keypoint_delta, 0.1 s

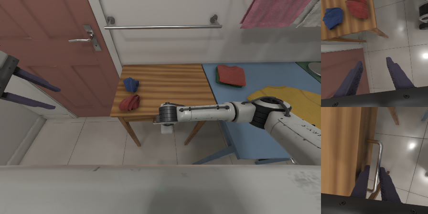R 26 556 272, 0 93 36, 1 36 -93, 25. L -403 312 251, 17 95 26, 3 26 -97, 60. Base. Head 0 56. Camera 1324, 0 83 56, 100 0 0

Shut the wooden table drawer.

R503478487498497507499503490 L500500500500500500500500500 B500500500 E500499
